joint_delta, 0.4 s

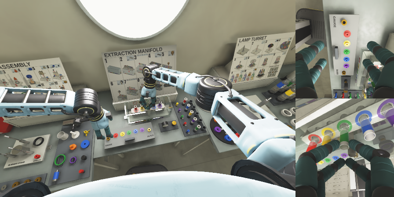R joints 70 6 -94 47 -81 84 -32, 483 -35 121, -36 12 -93, -32 -95 0, 13, tips 19 -15 131, 19 14 132, -19 9 129, -19 -7 129. L joints 102 52 -123 133 -101 68 87, 334 171 199, 0 0 -100, 99 13 0, 72, tips 19 46 132, 19 -43 132, -19 -43 132, -19 43 132. Torso joints 828. Base. Head -5 55. Camera 126 -4 717, 57 -5 -82, -9 -100 0

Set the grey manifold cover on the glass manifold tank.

R541607498675495540485517t500493500i500509499m500513502r500486502 L409312539393475474604539t500520499i500477500m500478500r500522500 B500500500 E499500
